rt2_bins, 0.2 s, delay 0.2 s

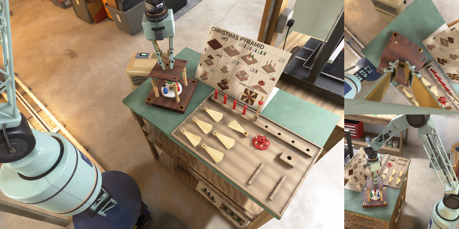R 700 -113 230, -1 -2 -100, 66 -75 1, 21. Base. Camera 194 -721 903, 36 47 -81, 66 -74 -13

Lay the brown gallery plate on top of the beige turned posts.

0 128 128 125 128 128 128 240 128 128 128
